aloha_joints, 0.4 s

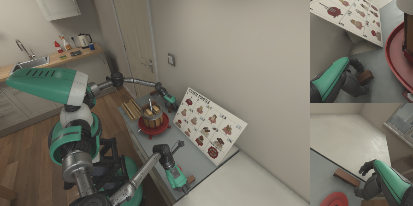R joints 123 80 -126 117 -127 91 -59, 455 -435 63, 8 1 -100, 19 -98 1, 44, tips 15 17 124, 23 76 125, 6 76 125, -10 40 66, -21 39 59. L joints 96 32 -102 64 108 -41 -24, 661 124 23, 0 0 -100, -67 74 1, 53, tips 15 -15 124, 23 -84 125, 6 -82 125, -10 -40 66, -21 -39 59. Torso joints 220. Base. Camera 318 -680 831, 20 74 -64, 93 -35 -11
[1.669, 0.563, -1.787, 1.117, 1.892, -0.724, -0.418, 0.55, 0.015, -0.015, 0.124, 0.023, -0.084, 0.125, 0.006, -0.082, 0.125, -0.010, -0.040, 0.066, -0.021, -0.039, 0.059, 2.139, 1.389, -2.198, 2.047, -2.220, 1.590, -1.032, 0.46, 0.015, 0.017, 0.124, 0.023, 0.076, 0.125, 0.006, 0.076, 0.125, -0.010, 0.040, 0.066, -0.021, 0.039, 0.059, 0.220, 0.000, 0.000, 0.000]

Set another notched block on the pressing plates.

[1.667, 0.562, -1.787, 1.116, 1.891, -0.723, -0.419, 0.24, 0.015, -0.029, 0.124, 0.023, -0.065, 0.125, 0.007, -0.063, 0.125, -0.010, -0.040, 0.066, -0.021, -0.039, 0.060, 2.139, 1.389, -2.199, 2.047, -2.220, 1.590, -1.032, 0.46, 0.015, 0.017, 0.124, 0.023, 0.076, 0.125, 0.006, 0.076, 0.125, -0.010, 0.040, 0.067, -0.021, 0.039, 0.059, 0.220, 0.000, 0.000, 0.000]
